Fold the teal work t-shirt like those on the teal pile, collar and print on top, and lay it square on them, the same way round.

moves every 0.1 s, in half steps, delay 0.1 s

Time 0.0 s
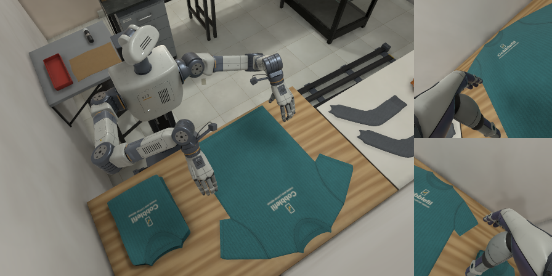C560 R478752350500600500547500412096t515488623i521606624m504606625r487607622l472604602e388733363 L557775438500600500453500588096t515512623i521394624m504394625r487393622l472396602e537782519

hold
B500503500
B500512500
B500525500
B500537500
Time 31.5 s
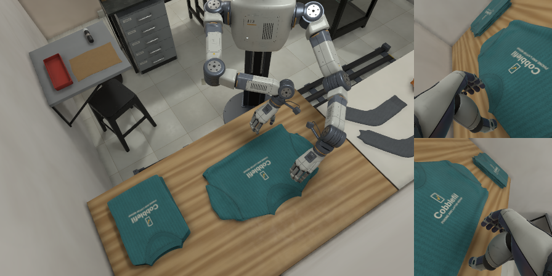C560 R543797428499600499414499449071t515504625i521590625m504590626r488590621l473592608e487741468 L577796372502600493586502552070t515496624i521411626m504410626r487410621l473411609e624763460

R502524500 L502524502
R504534503 L504536503
R508538503 L508538503
R509542504 L511542506
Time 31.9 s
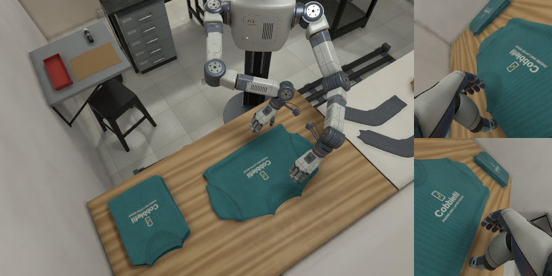C560 R543801428499600499414499448071t515504625i521590625m504590626r488590621l473592608e488743469 L577800372502600493586502551070t515496624i521411626m504410626r487410621l473411609e624765461

R513544504500498500500 L515544509500498500500
R517546507 L518546511
R519546507 L520548514
R519544507 L518546511500498500500
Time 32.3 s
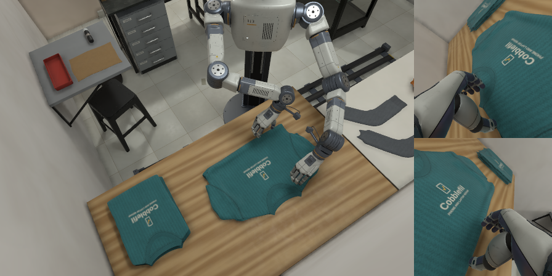C560 R546810429499600499415499448071t515504625i521590625m504590626r488590621l473592608e491748470 L580810374502600493585502552070t515496624i521411626m504410626r487410621l473411609e626769464

R517544507500498500500e518540511 L516544511
R513540506e512546514 L515538509
R509536506e510538514 L511536506
R506530503 L506530503
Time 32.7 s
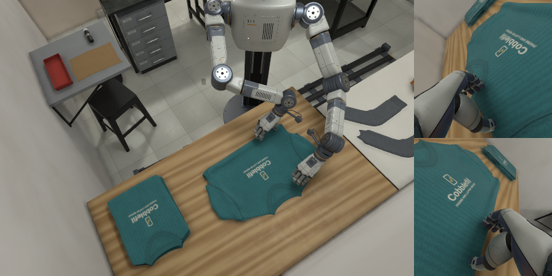C560 R549819431499600500415499447071t515504625i521590625m504590626r488590621l473592608e495755472 L584819376502600493585502553070t515496624i521411626m504410626r487410621l473411609e628773467

R502526500 L502526502
R500522500 L500522502
R500516500 L500518500
R500510500 L500512500
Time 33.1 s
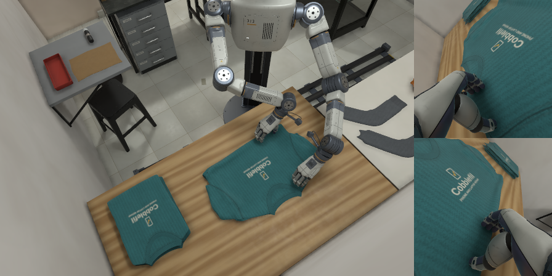C560 R550824431499600499415499447071t515504625i521590625m504590626r488590621l473592608e496759473 L585824376502600493585502553070t515496624i521411626m504410626r487410621l473411609e627775468

R500508500 L500508500
Lm500500499
hold
Rm500499500 Li499499500
hold
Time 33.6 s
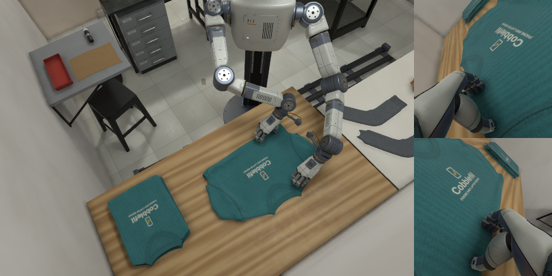C560 R550825431499600499415499447071t515504625i521590625m504590625r488590621l473592608e497759473 L584825376502600493585502553071t514496624i521411626m504410625r487410621l473411609e626775468

hold
R500508500t500504500i500495500m500495500r500495500l500495501 L500510500t501495500i500504500m500505501r500506500l500503500
hold
R500510500i500495500r500495500l500494501 Li500504500m500505500
Rt500505500i500495500m500495500r500495500l500495500 Lt501494500i500505500m500505500r500505500l499499499
Ri500495500m500495500r500495500 Lm500505500r500505500l499497498
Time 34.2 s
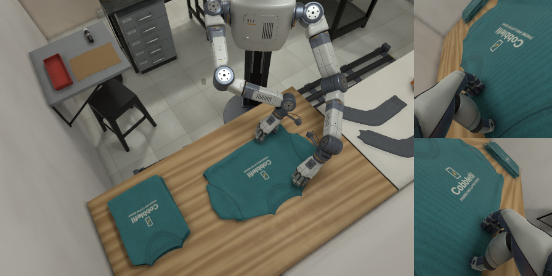C560 R550825431499600499415499447067t515505624i521586625m504587625r488585621l473587609e497759473 L584825376502600493585502553066t514495624i521414625m504414626r487415621l474417611e626775468

Ri500495500r500495500l500496500 Lt501494500i500505500m500505500r500505500l499494498
Rt500505500i500495500m500495500r500495500l500496500 Lt501494500i500505500m500505500r500505500l499492498
Rt500505500i500495500r500495500l500496500 Lt501494500i500505500m500505500r500505500
Rt500501500i500495500m500495501r500495500l500496500 Lt500494500i501505500m500505500r500505500
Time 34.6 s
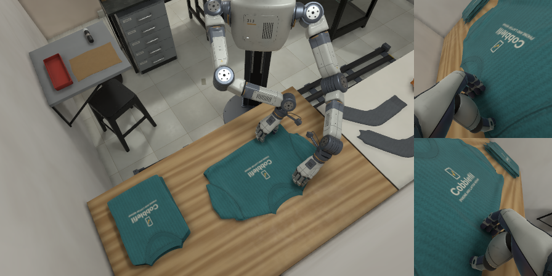C560 R550825431499600499415499447061t515506624i521582625m504583625r488580621l473581609e497759473 L584825376502600493585502553059t515492624i520418625m504419625r488421621l473415610e626775468

Ri500495500m500495501r500495500l500496500 Lt500494500i501505500m500505500r500505500
Ri500495500r500495500l500496500 Lt500494500i500505500m500506500r500504500
Ri500495500m500495500r500495500l500496500 Lt501494500i500505500m500506500r500504500
Ri500495500m500495500r500495500l500496500 Lt501500501i500505500m500506500r500504500
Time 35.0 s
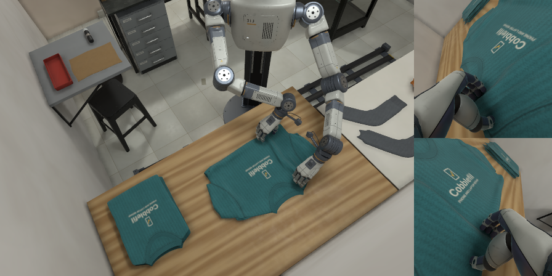C560 R550825431499600499415499447057t515506624i521577626m504579625r488573621l473576609e497759473 L584825376502600493585502553050t514488624i521423625m504424626r488427621l472410609e626775468

Ri500495500m500495500r500495500l500496500 Li500505500m500506500r500504500
Ri500494500m500495500r500495500l500496500 Lt501501500i500505500m500506499r500504500
Ri500494500m500495500r500495500l500495500 Li500505500m500506500r500504500
Ri500494500m500495500r500495500l500495500 Li500505500m500506500r500504500
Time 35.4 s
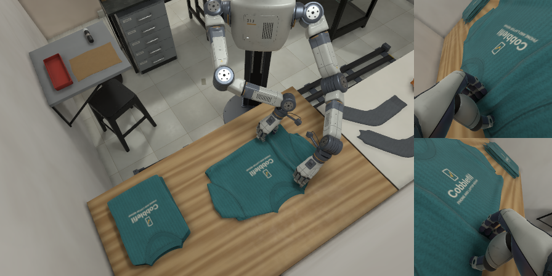C560 R550825431499600499415499447053t515506624i521573626m504574625r488567621l473571609e497759473 L584825376502600493585502553043t514488625i521429625m504430626r488432621l472410609e626775468

Ri500494499m500496500r500495500l500495500 Li500505500m500505500r500504500
Ri500493499m500496500r500495500l500495500 Li500505500m500506499r500504500
Rm500496500r500495500l500495500 Li500506500m500506499r500504500
Rm500496501r500495500l500494500 Li500506500m500506500r500504500
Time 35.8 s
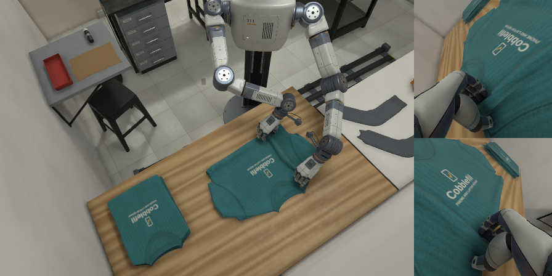C560 R550825431499600499415499447047t515506624i521567625m504569625r488561622l472565609e497759473 L584825376502600493585502553038t514488624i521434626m504436626r488437621l472410609e626775468

R500508500i500496500m500496501r500495500l500494500 Li500506500m500505500r500504500
Rm500496500r500495500l500494500 Li500506500m500505500r500504500
Ri500496500m500495500r500495500l500494500 Li500506500m500506500r500504500
Ri500496500m500496500r500495500l500494500 Li500506500m500506500r500504500
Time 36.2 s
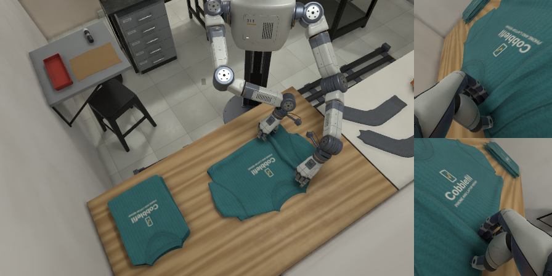C560 R550825431499600499415499447042t515506624i521563625m504564625r488555622l472558609e497759473 L584825376502600493585502553032t514488624i521440626m504442626r488441621l472410609e626775468

Ri500496500m500496500r500495500l500494500 Li500507499m500506499r500504500
Ri500496500m500496500r500495500l500495500 Li500507499m501506499r500504500
Ri500495500m500496500 Li500506499m501506499r500505500
Ri500495500m500496501 Li500505499m500505500r500505500
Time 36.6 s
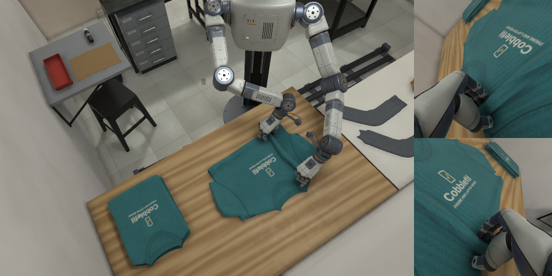C560 R550825431499600499415499447038t515506624i521558625m504559625r488549622l472551610e497759473 L584825376502600493585502553025t514488624i521447625m504449625r488446621l472410609e626775468

Ri500495500m500496501 Lt501495500i500502500m499500500r500506500
Ri500495500m500496500 Lt502479498i499507497m500503498
Ri500495500m500495500 Lt503463492i498515493m501507496l500501500
Ri500494499m500495500 Lt505454484i498521489m502512494l500502501
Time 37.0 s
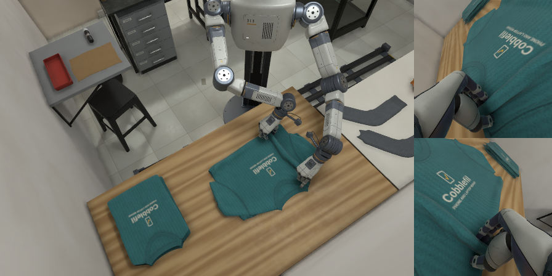C560 R550825431499600499415499447033t515506624i521553626m504555625r488547622l472549610e497759473 L584825376502600493585502553018t515484624i521452625m504452625r488452622l472410609e626775468

Rm500495500 Li497520489m501512494
Rm500495500 Lt504463484l500502501
Rt500520499i499496498m500499499 Lt505462484
Rt502537494i498489495m501495497 L502510498t505461483l501501500
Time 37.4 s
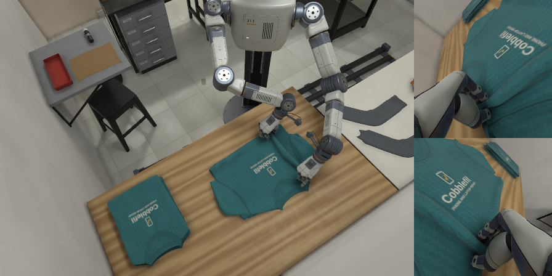C560 R550825431499600499415499447027t515506624i521548625m504549625r488547622l472549610e497759473 L584825376502600493585502553004t515474623i521455624m505454624r488453622l472412610e626775468

Rt504550486i498482490m501492495 Ll501499500
Rt505544483i498481489m501489495 Lt504461482
Rt504538484m501490496
Rt504539483
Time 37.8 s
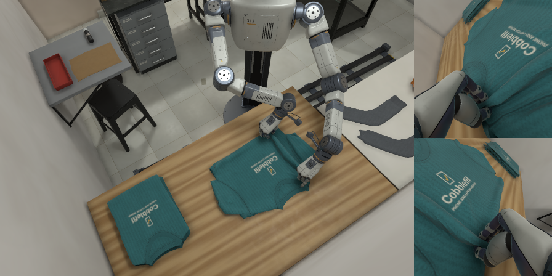C560 R550825431499600499415499447004t516526623i520544623m504546623r488547622l472549610e497759473 L584825376502600493585502553004t515473624i521454624m505454625r488453621l472412610e626775468

Rt504540483m501490495 Ll500501500
Rt504540482i497481489 Lt504461482
Rt504541482
L500508500l500501500
R498506498
R498504498 Ll500501500
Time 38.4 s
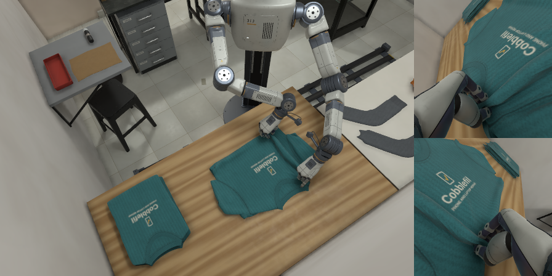C560 R550825431499600499415499447003t516527624i521545624m504546624r488547622l472549610e497759473 L584825376502600493585502553004t515473624i521454624m505454625r488453621l473414610e626775468

L500506498l500501500
R498504500
Ll500501500
L500504500
R498504498
Ll500501500
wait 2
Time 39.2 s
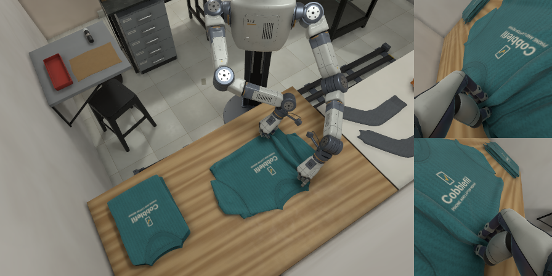C560 R550825431499600499415499447003t516527624i521546624m504546624r488547622l472549610e497759473 L584825376502600493585502553004t515473624i521454624m505454625r488453621l473416610e626775468

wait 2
R498500500 L500502498
R498490500e498490500 L500492498e502488500
R498474498e498474500 L500476500e504472501
R498458498e498460500 L500458500t505460482e504460501
R500450500e498454498 L500448500e502458500
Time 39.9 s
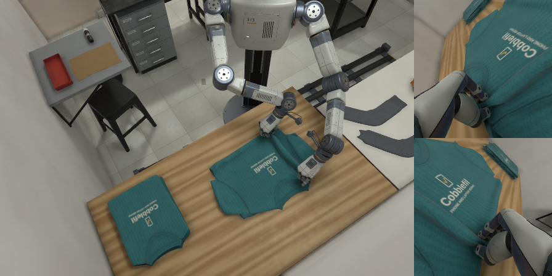C560 R550821431499600499415499447003t516528624i521546624m504546624r488547622l472549610e496756473 L584822376502600493585501553003t515472624i521454624m505454625r488453622l473416610e627772468

R500452502e498456498 L500452500e502460500
R500462500e498462500 L500462500e502462502
R500464500e500464502 L502464500e500462502
R500462500e500460502 L502462500e500460502
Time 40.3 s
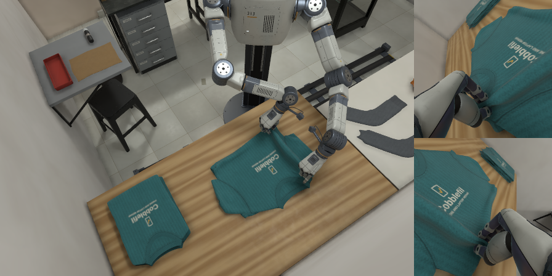C560 R550812431499600499415499447003t516528624i521546624m504546624r488547622l472549610e496748473 L584812376502600493585502553003t516472624i521453624m505454625r488453622l473416610e627764468

R500458500e500458500 L500458500e500458500
R500460500e500460500 L500460500e500460500
R500462500e500462500 L500462500e500462500
R500464500e500462500 L500464500e500462502
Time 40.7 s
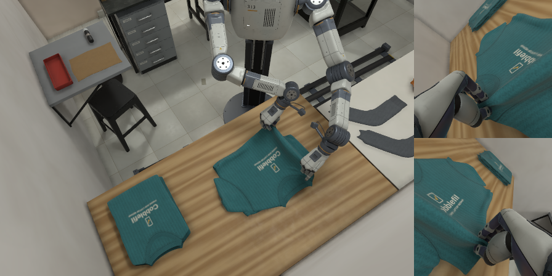C560 R550804431499600499415499447003t516528624i521546624m504546624r488547622l472549610e496739473 L585804376502600493585502553003t516472624i521453624m505454625r488453622l473416610e627756468

R500468500e500464502 L500468500e498462502
R500478502e501472504 L500478500e496466501
hold
hold
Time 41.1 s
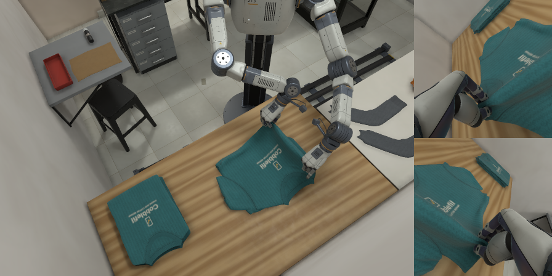C560 R550798431499600499415499447003t516528624i521546624m504546624r488547622l472549610e496732473 L584798376502600493585502553003t516472624i521453624m505454625r488453622l473416610e627748468

hold
hold
hold
R500498500
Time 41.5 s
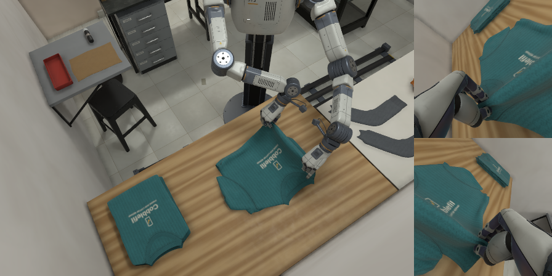C560 R550798431499600499415499447003t516528624i521546624m504546624r488547622l472549610e496732473 L584798376502600493585502553003t516472624i521453624m505454625r488453622l473416610e627748468

hold
hold
hold
hold
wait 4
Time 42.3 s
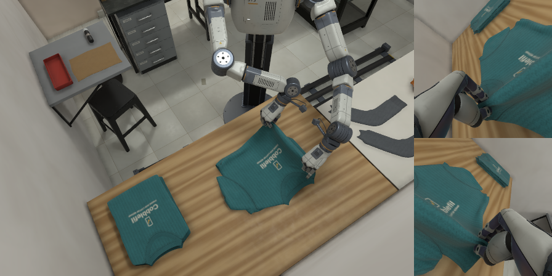C560 R550798431499600499415499447003t516528624i521546624m504546624r488547622l472549610e497732473 L584798376502600493585502553003t516472624i521453624m505454625r488453622l473416610e627747468

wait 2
R500486500500498500500 L500484500500498500500
R500470500500496500500 L500470500498498502500
R500460502498496502500 L500460500497496504500
R500458502498494502500 L502458502
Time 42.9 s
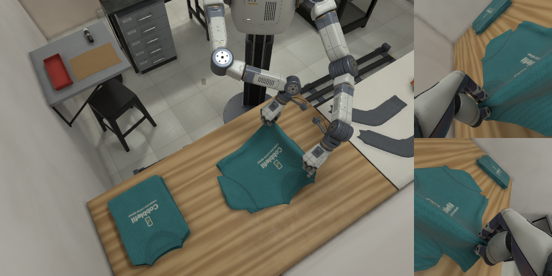C560 R550794431499600499416498446003t516528624i521546624m504546624r488547622l472549610e496730473 L584794376502600492584503554003t516472624i521453624m505454625r488453622l473416610e628747468

R500454502498494502500 L502454502500496502500
R500450502500494502500 L500450502497496504500
R500446502500494502500 L498446502497496504500
R500442502498494502500 L500442502499496504500
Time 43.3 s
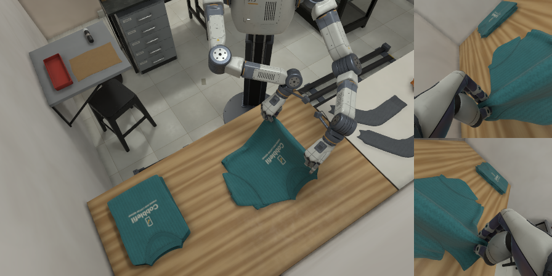C560 R550784431497600498418496442003t516528624i521546624m504546624r488547622l472549610e494725471 L584785376499600491582506556003t516472624i521453624m505454625r488453622l473416610e631746469

R500438502498494502500 L500438502499496504500
R499436504500494502500e489472494 L499436504497496506500
R499432504500492502500 L497430504497496506500
R497432504497492504500e489450492 L497430504499494504500
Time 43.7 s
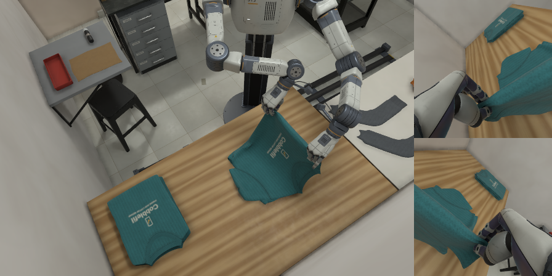C560 R549771432496600496421495439003t517528624i521546624m504546624r488547622l472549610e492718469 L584772377497599489580509559003t515472624i521453625m505454625r488453622l473416610e634743468

R497428506497492504500e494432491 L497428504499494504500
R497426508498492502500e489438494 L497426506497494506500
R497424508498492502500e489430496 L497424508497494506500
R497424508497492504500e490424500 L497422508497494506500
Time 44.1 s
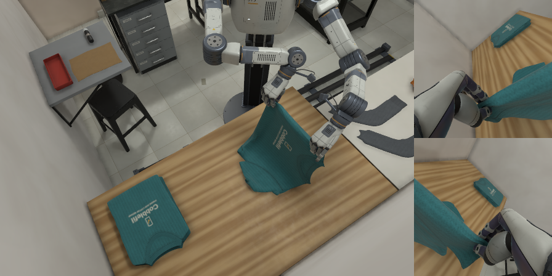C560 R549756433495600494425492434003t517528624i521546624m504546624r488547622l472549610e490707468 L583757378494599488578513562003t515472624i521453625m505454625r488453622l473416610e636739467

R496422509497490504500e495418503 L497424508497494506500
R496420509497490504500e493420507 L497420508497494506500
R494420509498492502500e490412512 L497418508497494506500
R494422511498492502500e489418516 L494422511497494506500
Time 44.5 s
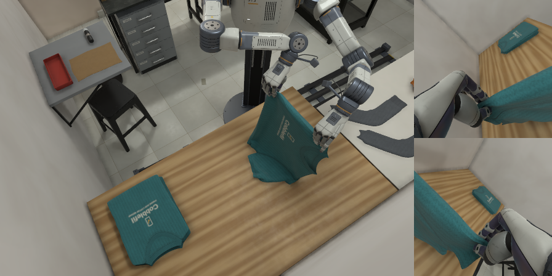C560 R548740435493599491430489430003t517528624i521546624m504546624r488547622l472549610e488690468 L582740379490598485574517565003t515472624i521453625m505454625r488453622l473416610e638735466

R494420511498492502500e488414522 L494420511497494506500
R494422513499490504500e490424523 L494422511497494504500
R494422513497490504500e489432525 L494424511497494504500t505461482
R494424513498492502500e490428531 L494426511497496506500
